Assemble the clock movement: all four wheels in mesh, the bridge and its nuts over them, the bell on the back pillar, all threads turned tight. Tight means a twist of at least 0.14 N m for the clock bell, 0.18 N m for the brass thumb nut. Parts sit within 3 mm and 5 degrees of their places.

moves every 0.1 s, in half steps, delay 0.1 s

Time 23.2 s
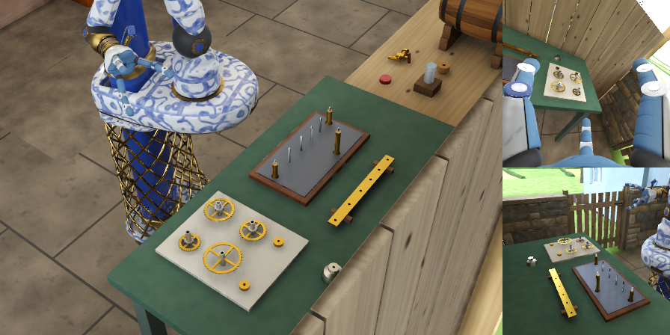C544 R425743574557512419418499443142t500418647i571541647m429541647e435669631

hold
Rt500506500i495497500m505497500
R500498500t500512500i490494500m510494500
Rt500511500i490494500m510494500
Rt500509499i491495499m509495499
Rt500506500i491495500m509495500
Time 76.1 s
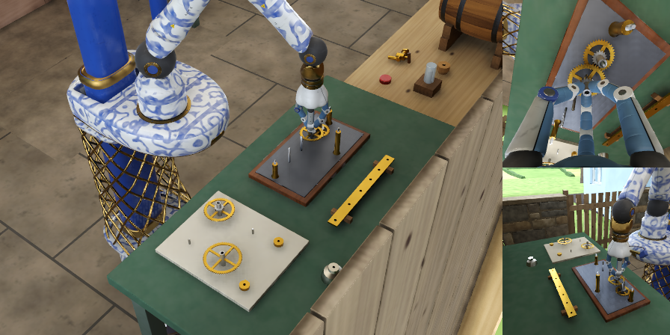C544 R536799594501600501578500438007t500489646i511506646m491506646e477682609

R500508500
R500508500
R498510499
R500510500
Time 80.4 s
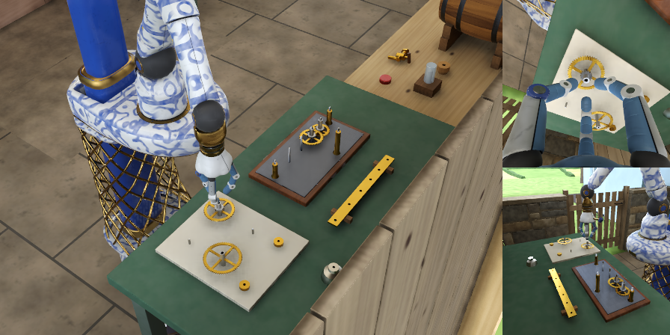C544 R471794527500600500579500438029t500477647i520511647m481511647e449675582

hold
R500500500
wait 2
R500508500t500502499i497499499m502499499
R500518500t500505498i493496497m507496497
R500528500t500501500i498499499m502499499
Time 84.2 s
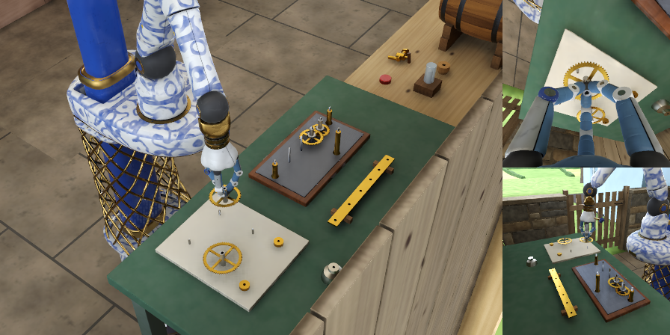C544 R477790528505600491578491439007t500489646i510506646m489506646e448673588

R578472536475500476500
R578480541475500472500
R575484543479498469500
R572488549481498468500
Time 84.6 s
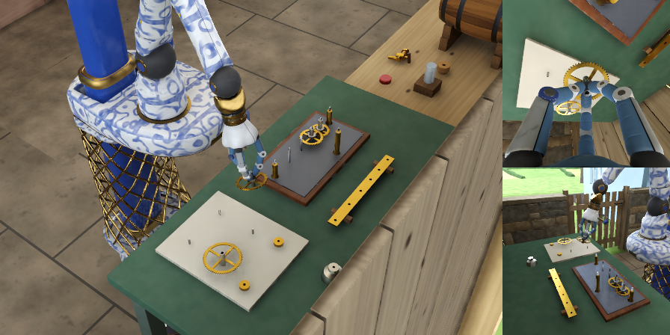C544 R496783536524593472574464443007t500489646i510506646m489506646e443669600

R569490556489498471500i486494492
R565492561497496477500
R563492565509496493500
R561490570521496507500
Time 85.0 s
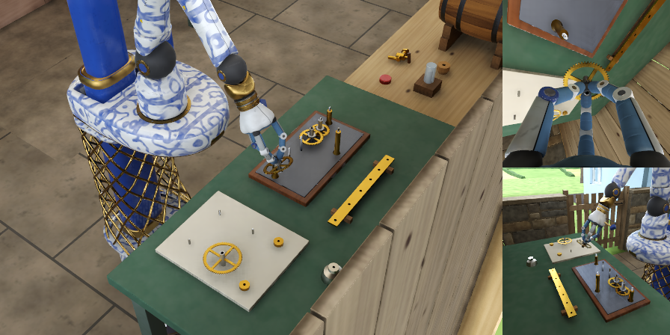C544 R511782548541585467567448447007t500489646i510506646m489506646e443668604

R555488574525496517500
R548490575527498523500
R543492577526498526500
R537494580524498530500
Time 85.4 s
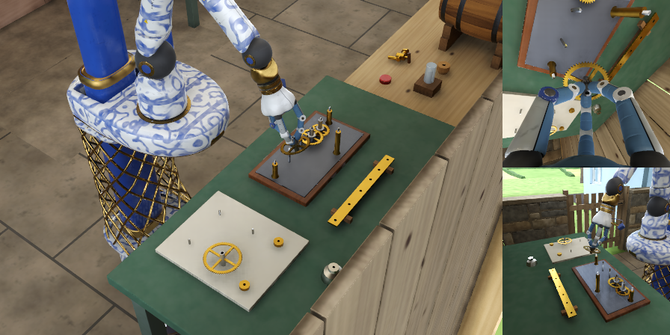C544 R522779565529595484573468440007t500490646i510506646m489506646e450669605

R527500577520500530500
R522510570516500529500
R515522550511500524500e555520504
R508530527509500519500
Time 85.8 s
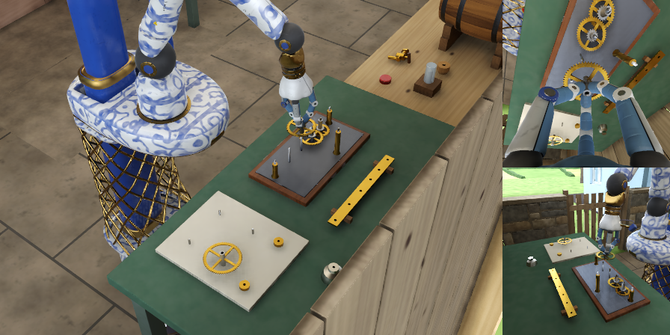C544 R528781582507600497578493438007t500490646i510506646m489506646e461673605

R503526512506500511500
R499516502
R498508499
hold
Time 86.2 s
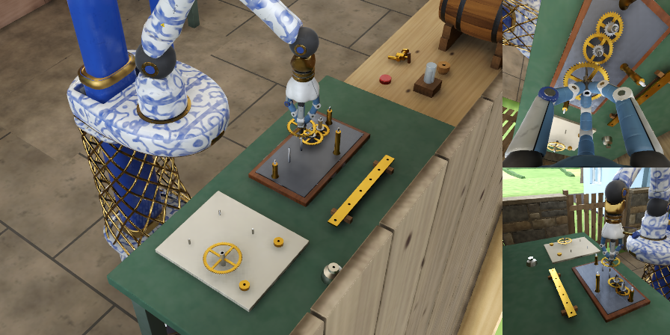C544 R528785584499600500578501438007t500490646i510506646m489506646e466675605

hold
hold
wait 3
R500502500499500497500
R500506500
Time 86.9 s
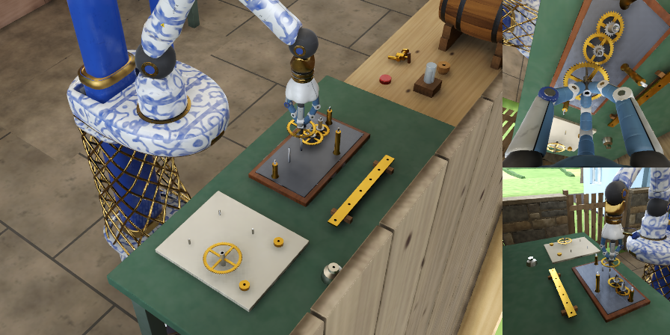C544 R528786584500600500578500438007t500490646i510506646m489506646e465675605

R500508500499500497500
R500510500
R500512500498500499500
R500510500
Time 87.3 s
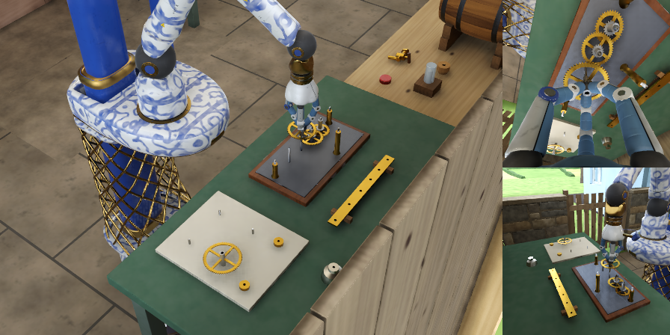C544 R528788584502600499578498438007t500490646i510506646m489506646e466675605

R500510500
R500510500
R500510500
R499510502
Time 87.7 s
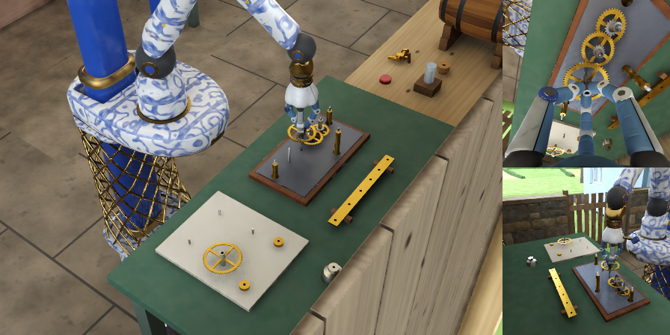C544 R528790584502600499578498438007t500490646i510506646m489506646e467676605

R499508502
R500508500
R500510500
R498510499
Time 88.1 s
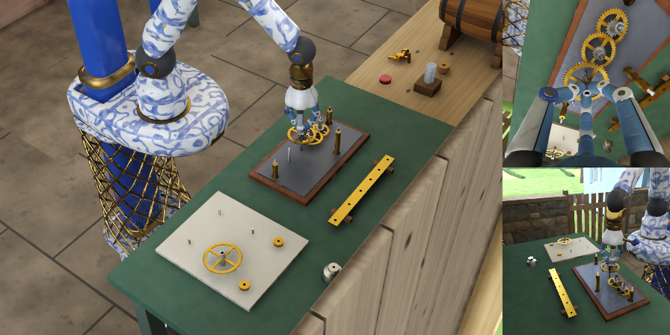C544 R528793584502600499578498438007t500490646i510506646m489506646e469677604

R498510499
R500510500
R500510500t500509496i487493492m514494492
R500510500
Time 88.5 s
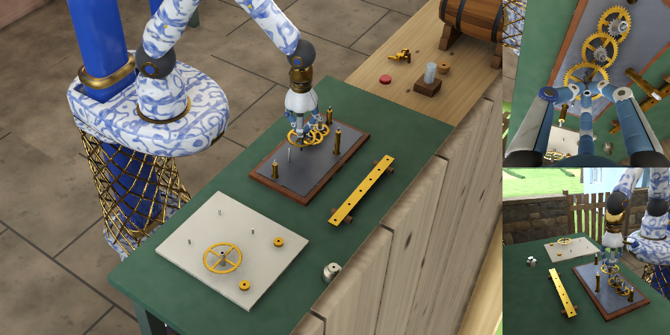C544 R528795584502600499578498438007t500490646i510506646m489506646e470678604

R500510500
R500510500
R500510500
R500510500
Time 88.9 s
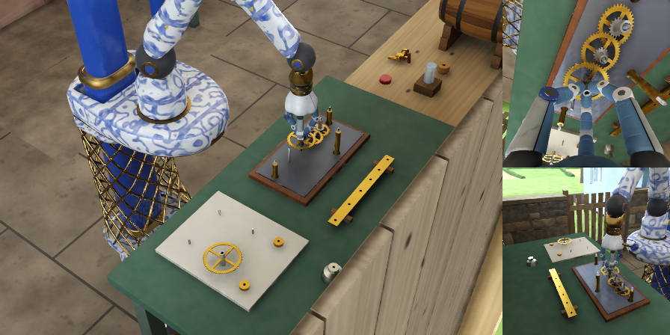C544 R528797584502600499578498438007t500489646i510506646m489506646e471678604

R500510500
R500510500
R500510500
R500508500
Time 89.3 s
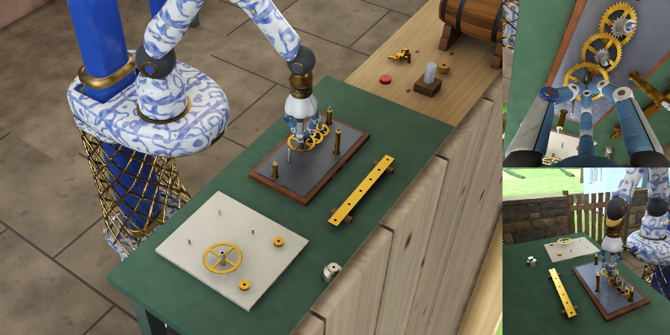C544 R528800584502600499578498438007t500489646i510506646m489506646e473679603

R500508500
R500510500
R500510500
hold
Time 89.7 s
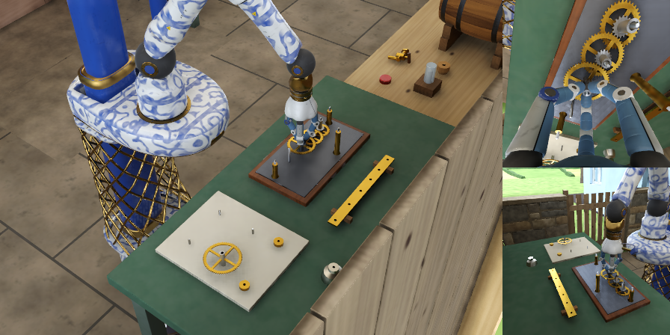C544 R528802584502600499578498438007t500489646i510506646m489506646e474680603

hold
Rt500507496i490495494m510495494
Rt500502499i496498498m504498498
R500496500t500499500i501500500m499500500
R500492500t500499500i501501500m499501500
R500486500t500498500i501501500m499501500
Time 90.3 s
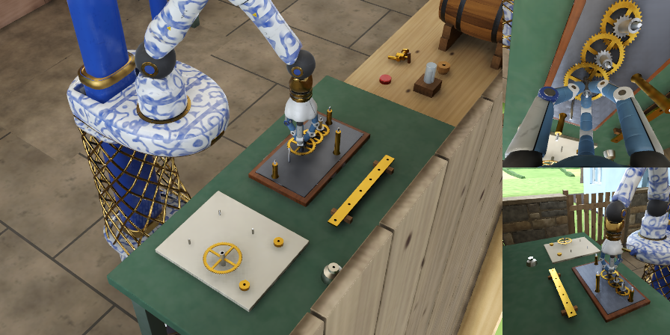C544 R528802584502600499578498438010t500488647i512506646m488507646e474680603

R500478500t500498500i502501500m498501500
R497462497499500497500t500494500i504503500m495503500
R496450489499500493500t500491500i507504500m493504500
R484448467497500488500
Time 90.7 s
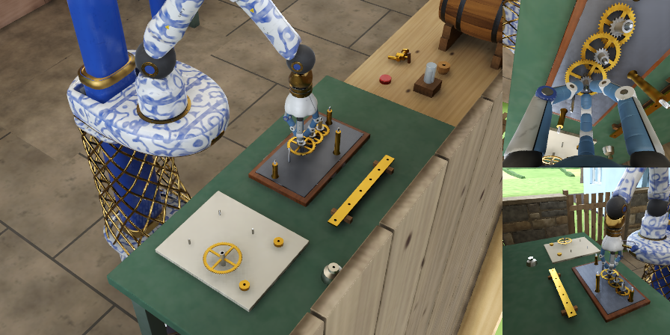C544 R528795584503600498578496438018t500483647i514508646m485509646e468676604

R475454441492500483500
R467468425489500480500t500498500i502501500
R463482419485500478500
R462490418481500479500
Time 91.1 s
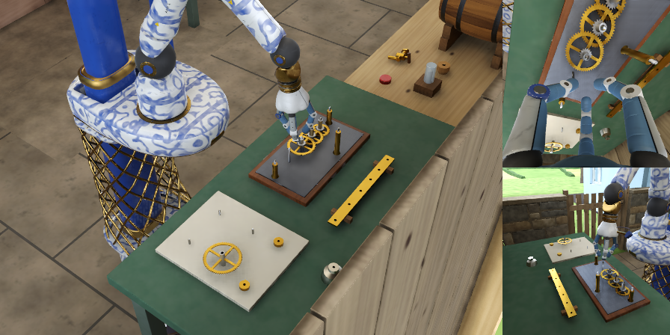C544 R523787570517598492577482438029t500477646i519511646m480511646e456672603

R460496417479500478500
R459500419475502478500
R459500419472502479500
R458500421469502480500
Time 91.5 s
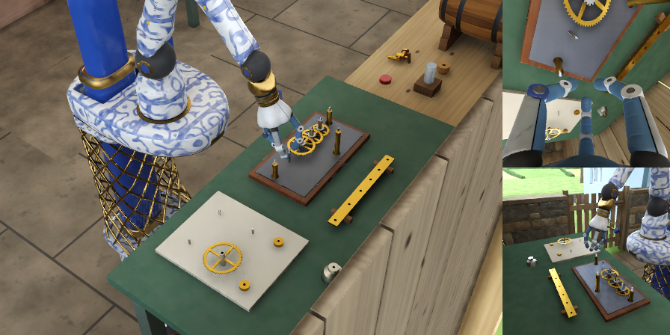C544 R515786552533591476571459443029t500477647i519511646m480511646e448670600

R454502419469504482500
R454502419472504490500
R454500419477504497500
R454500419490506509500
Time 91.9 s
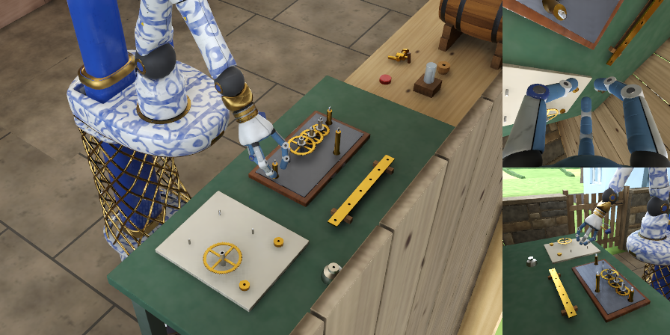C544 R507786536541581459565442451029t500477647i519511646m480511646e445670596

R453500418501506518500
R454500419509504524500
R453498418516504524500
R451498418520502524500
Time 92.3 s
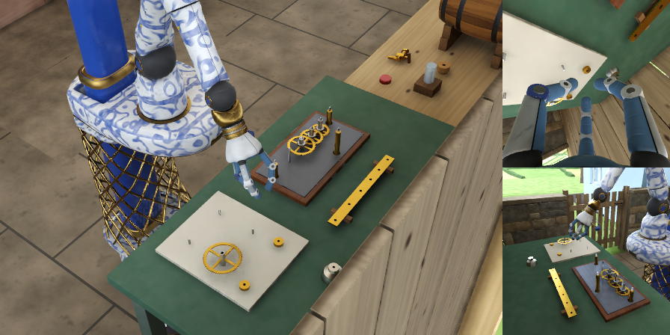C544 R495786516529586458571451449029t500477647i519511646m480511646e445673586

R450498419523502523500e511524444
R450500419525502522500
R451502422526502520500
R449510428527502518500
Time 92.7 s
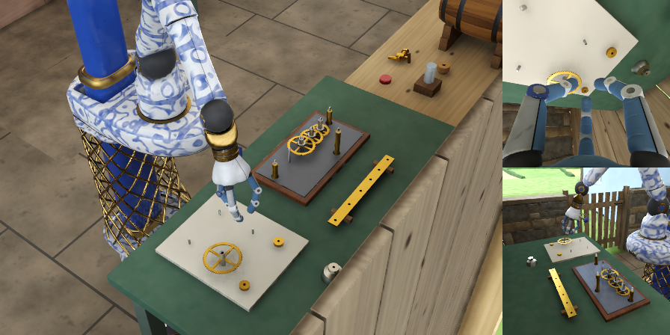C544 R484786499513596475577474441029t500477647i519511646m480511646e447679572

R453518434526500516500
R466528453525500513500
R480534472522500510500
R491526485515500506500
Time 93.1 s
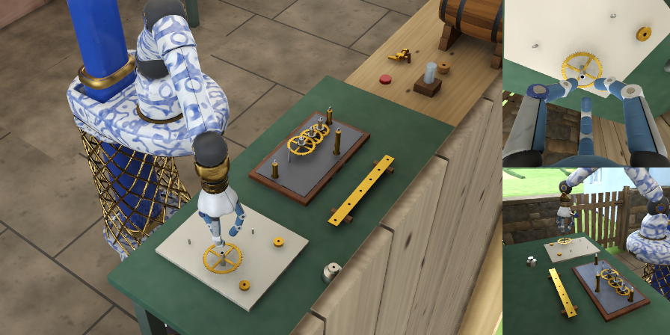C544 R475791487502600495578495438029t500477647i519511646m480511646e449691557

R498518495507500503500
R500510500
hold
hold
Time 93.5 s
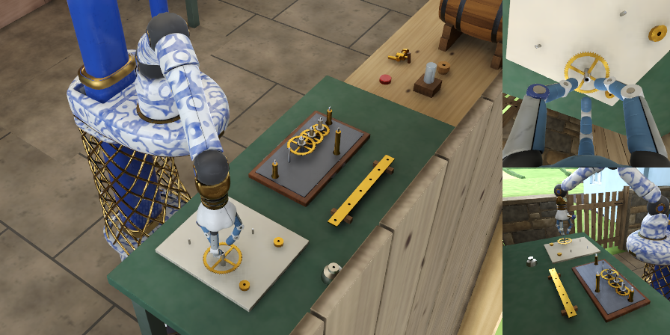C544 R474794486500600500578500438029t500477647i519511646m480511646e450694554

hold
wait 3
R502508501t500502499i498499499m502499499
R502518501t500505498i494496497m506496497
R501528503t500501500i499499500m501499500
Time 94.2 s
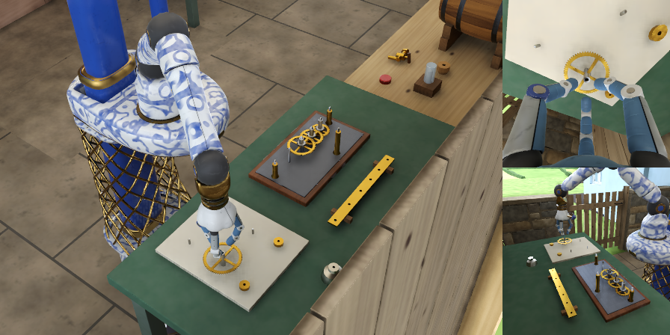C544 R474795486500600500578500438029t500477646i519511646m481511646e450694554

R501536503t500503499i495497498m505497498
R502534501t500507497i491495496m509495496
R500524500t500500501i500500501m500500501
R500514500t500502500i498499500m502499500
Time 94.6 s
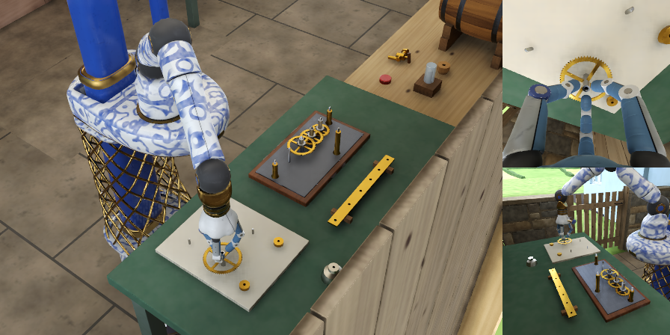C544 R475802486500600500578500438016t500482644i513507644m487507644e451697552

Rt500495503i507504504m493504504
R500500500i505503502m495503502
Rt500497501
hold
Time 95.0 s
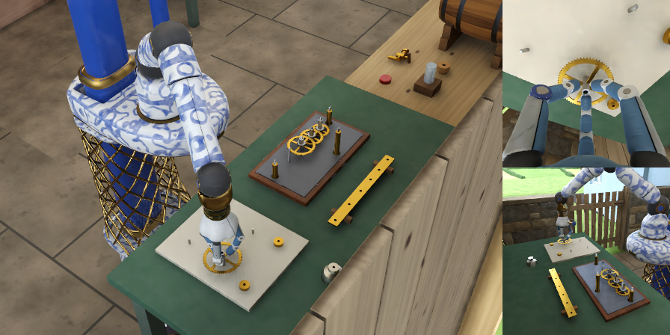C544 R475804486500600500578500438022t500480647i516509646m484509646e451698551

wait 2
R500500500
Rt500503500i498499500m502499500
Rt500505500i496498500m504498500
Ri496498500m504498500
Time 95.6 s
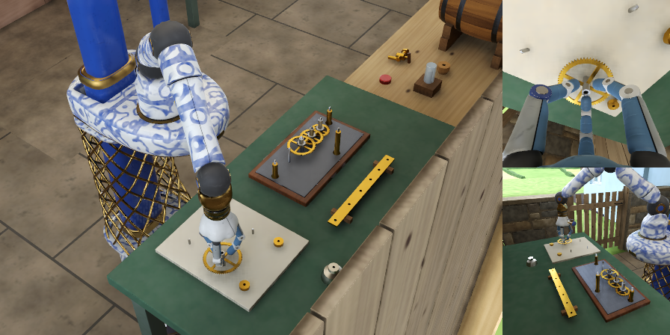C544 R474804486500600500578500438021t500482646i516509647m483510647e451698551

Rt500505500i496498500m504498500
Rt500505500i496498500m504498500
Rt500505500i496498500m504497500
Rt500505500i496497500m504497500
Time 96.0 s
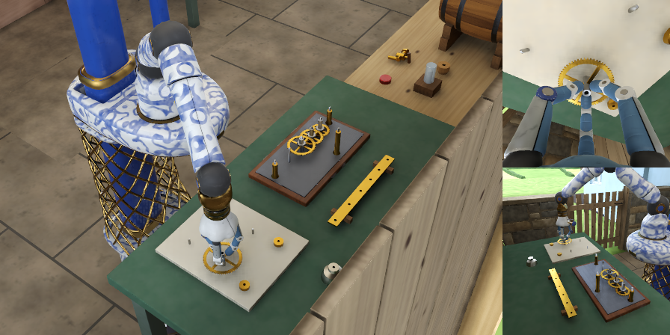C544 R474804486500600500578500438012t500487647i512507647m487507647e451698551

Rt500500499i498499500m501500500
Rt500504498i495497497m506497497
Rt500508495i490494493m511494493
Rt500511494i486492491m514492491
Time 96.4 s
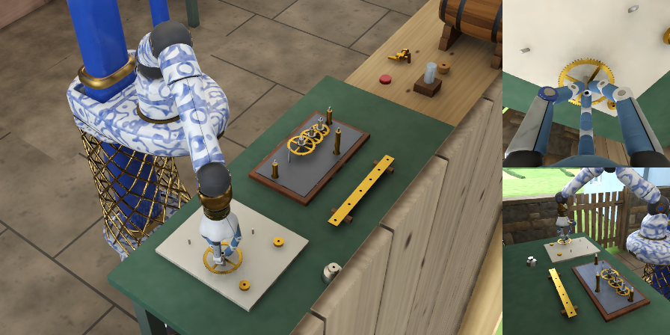C544 R474804486500600500578500438008t500489646i511506646m489506647e451698551

Ri487493492
hold
hold
R500488500
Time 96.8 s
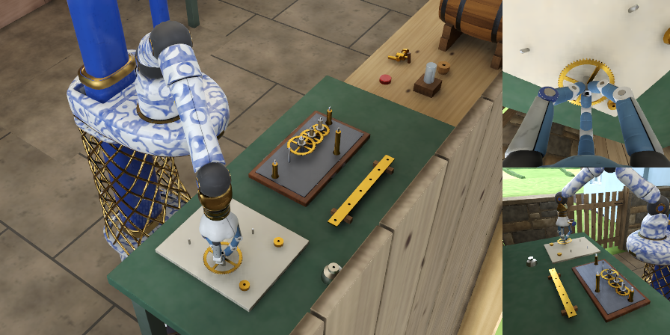C544 R474804486500600500578500438007t500490646i510505646m489506646e451698551

R501474503
R506458511493500497500
R515448526482500492500
R531450553469500486500
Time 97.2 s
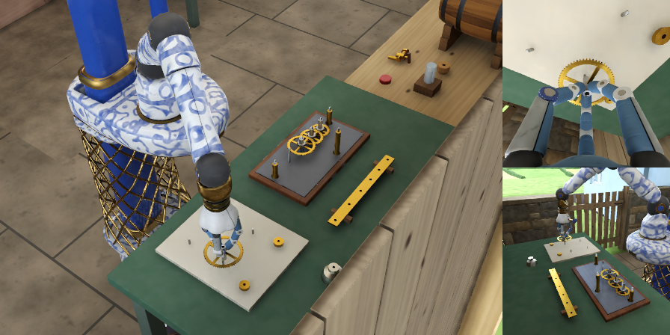C544 R476796489503600493578493438007t500490646i510505646m489506646e450691558

R545462576460500481500
R552474590458500475500
R551482592460500472500
R549484593463498469500
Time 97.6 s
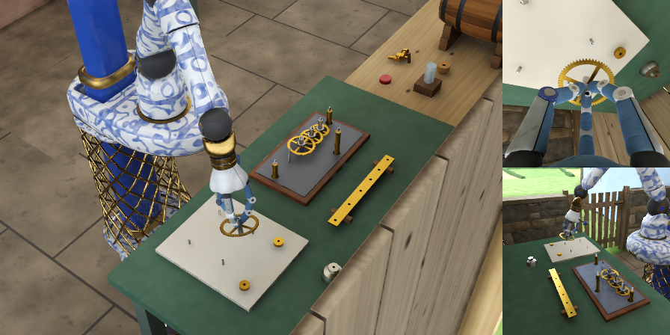C544 R487790506520591463574461445007t500490646i510505646m489506646e447675580

R549484593470496469500
R547484592483496475500
R546484590497496481500
R546484590510494487500t500509496i487495493m513492492
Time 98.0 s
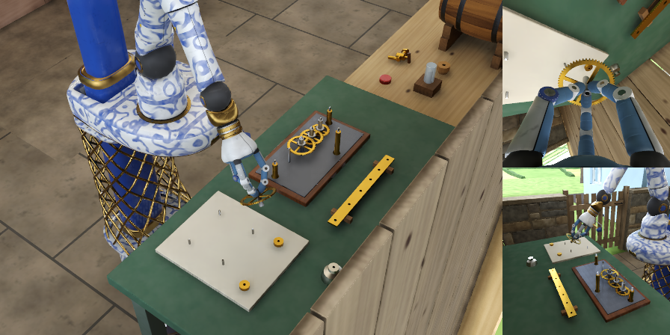C544 R497786523536579451566441454007t500490646i510505646m489506646e445671590

R543484586516494494500
R539486571521496502500
R534488556524498510500
R530490550525498513500
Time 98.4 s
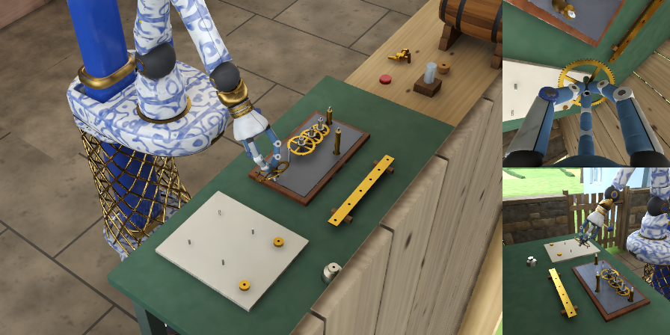C544 R506783542538585464567448448007t500490646i510506646m489506646e443668602

R530488557525496517500
R535484570531496524500
R542484584535498530500
R543490591531500533500
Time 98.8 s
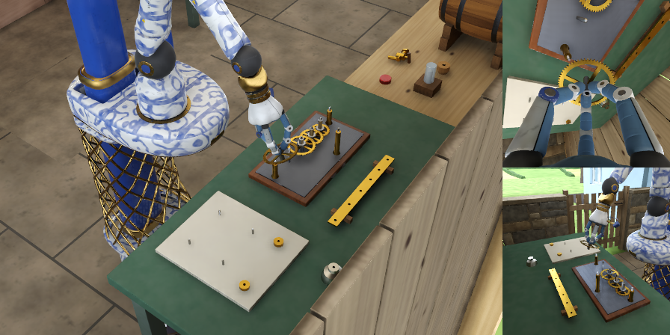C544 R513780558523596484575473440007t500490646i510506646m489506646e447669604

R538500582525500533500
R530516561520500528500
R519528537515500522500
R508526517508498512500
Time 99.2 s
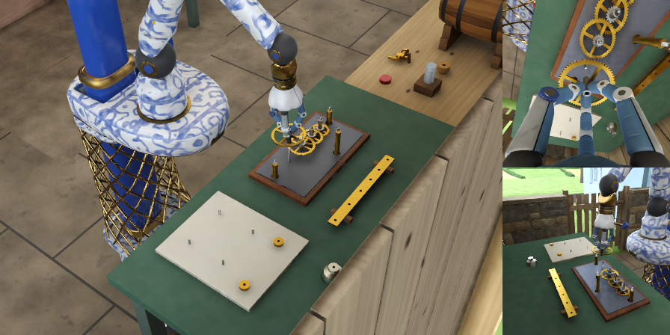C544 R518782571503600498578496437007t500490646i510506646m489506646e456671604

R502518505
hold
R500502500
R500500500
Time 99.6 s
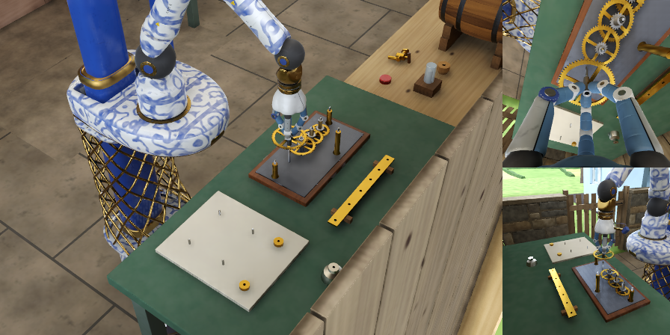C544 R519786572500600500578500438007t500490646i510506646m489506646e461674603

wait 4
R500502500
R500506500
R500510500
R500510500
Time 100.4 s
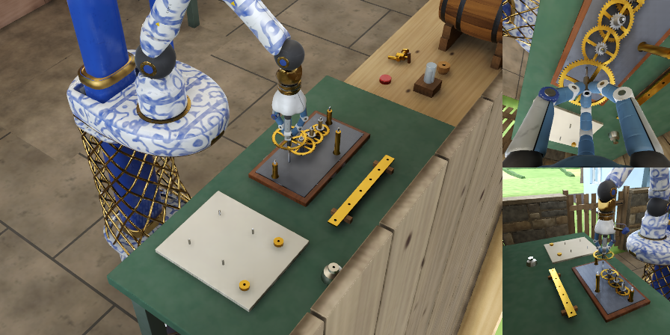C544 R519787572500600500578500438007t500490646i510506646m489506646e462674602

R500510500
R500510500
R500510500
R500510500
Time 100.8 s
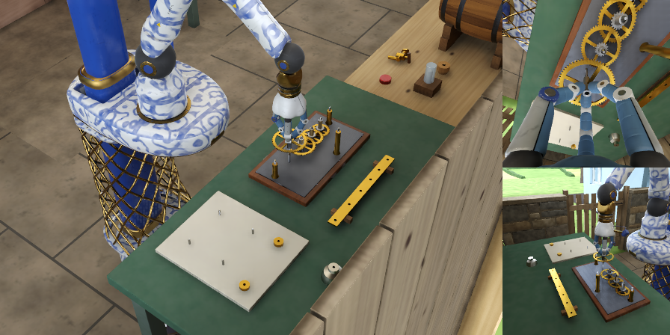C544 R519789572500600500578500438007t500490646i510506646m489506646e464675602

R498510499
R497510501
R499510502
R500510500
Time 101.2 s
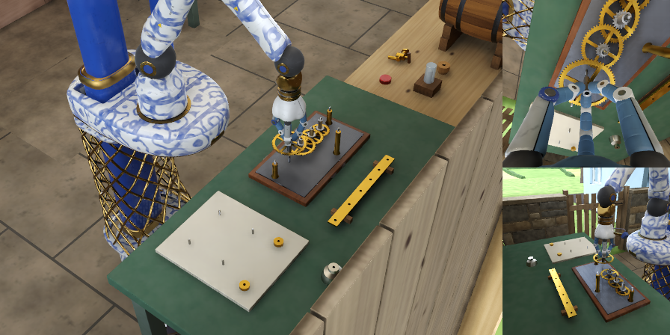C544 R519791573500600500578500438007t500490646i510506646m489506646e464675601

R500510500
R500508500
R500508500
R500510500
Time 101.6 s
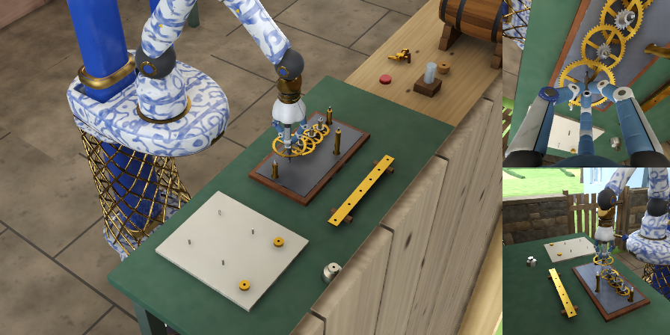C544 R519793573500600500578500438007t500490646i510506646m489506646e466676601

R500510500
R500510500
R500510500i488493493m514493492
R500510500e509504504
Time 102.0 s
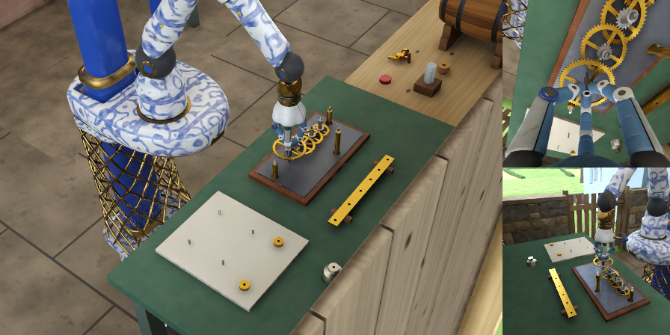C544 R519796573500600500578500438007t500490646i510506646m489506646e468677600

R500510500
R499510502
R498510499
R500510500
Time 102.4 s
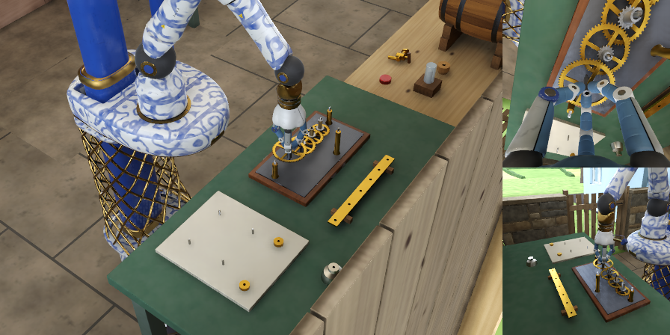C544 R519798573500600500578500438007t500490646i510505646m489506646e469678600

R500510500
R500510500
R499510502
R499508502
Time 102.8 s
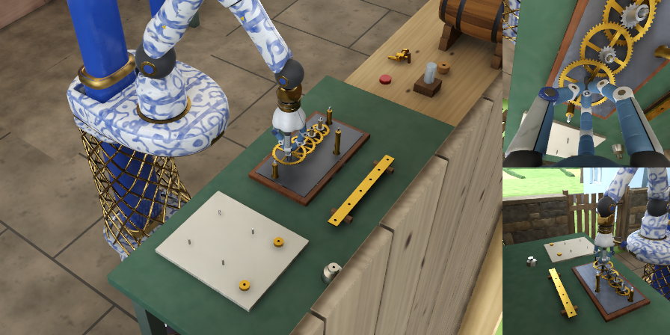C544 R519801573500600500578500438007t500490646i510505646m489506646e471679600

R500508500
R500508500
hold
hold
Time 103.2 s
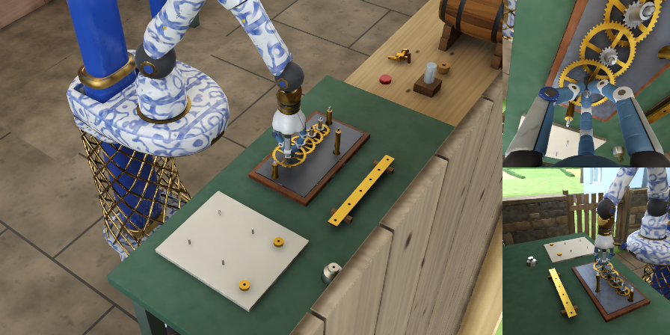C544 R519802573500600500578500438007t500490646i510505646m489506646e472679600

Rt500507496i490496495m510494494
R500498500t500502499i497499499m503498499
R500496500t500499500i501500500m499500500
R500492500t500499500i501500500m499501500
R500484500t500498500i501501500m499501500
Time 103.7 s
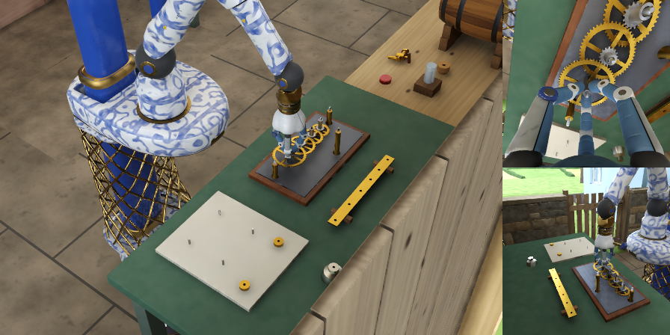C544 R519802573500600500578500438010t500488646i512506647m488507647e471679600

R503474499t500498500i502501500m499501500
R515460491t500494500i505503500m496502500
R533456479t500489500i509506500m491505500
R562470464t500484500i513508500m486508500
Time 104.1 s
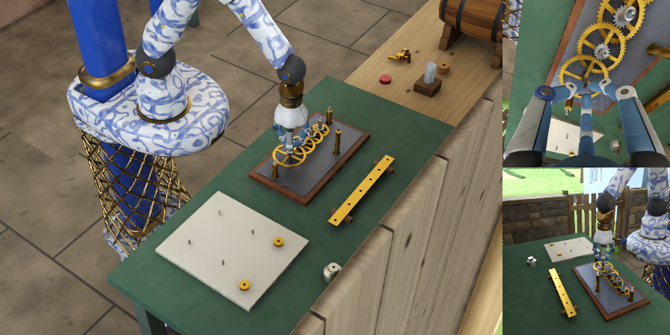C544 R523794571500600500578500438021t500481646i516509646m484510647e469677600

R585490450t500482500i516509500m484509500
R596502444t500483500i515509500m485509500
R595508443
R594510445
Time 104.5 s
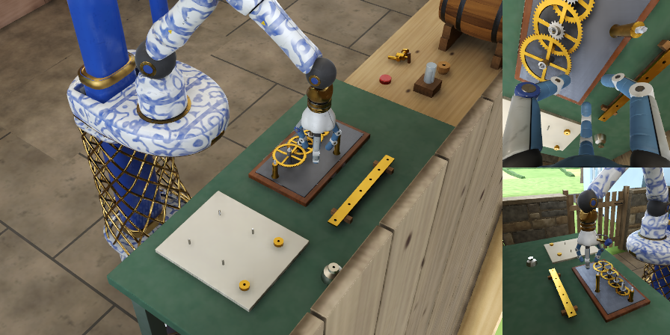C544 R542793559499600500579501438061t500461646i533519647m467520647e482688594

R594510445m498501500
R594514445
R589518447
R572526455
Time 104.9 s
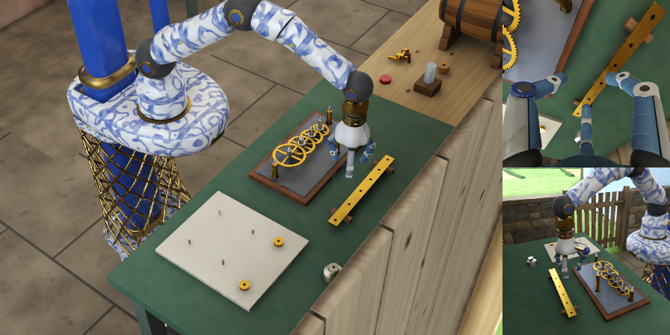C544 R560795549499600500579501438065t500459646i535520647m465521647e492701587

R553532469
R530528482
R509522493
R501512498
